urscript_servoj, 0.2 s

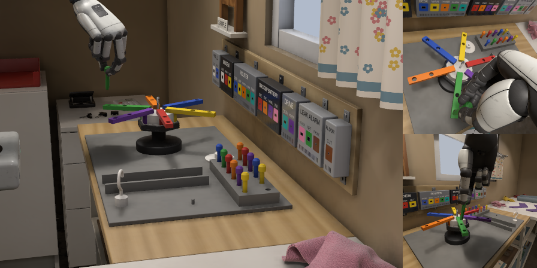R joints -25 -22 126 -46 75 65, 442 109 239, -2 25 -97, 64 -74 -20, 6, tips 21 51 176, 34 75 178, 9 82 178, -14 61 80, -31 59 73. Torso joints 443. Base. Camera 243 -1760 583, 23 93 -28, 97 -24 0
servoj([-0.4277, -0.3799, 2.1927, -0.8011, 1.3085, 1.1363])
rq_move(244)
set_thumb([0.021, 0.051, 0.176])
set_index([0.034, 0.075, 0.178])
set_middle([0.009, 0.082, 0.178])
set_ring([-0.014, 0.061, 0.080])
set_little([-0.031, 0.059, 0.073])
set_torso([0.443])
set_base([0.000, 0.000, 0.0000])

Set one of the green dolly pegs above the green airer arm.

servoj([-0.4360, -0.3753, 2.1909, -0.8139, 1.3151, 1.1437])
rq_move(255)
set_thumb([0.020, 0.058, 0.174])
set_index([0.033, 0.074, 0.177])
set_middle([0.008, 0.076, 0.175])
set_little([-0.031, 0.059, 0.072])
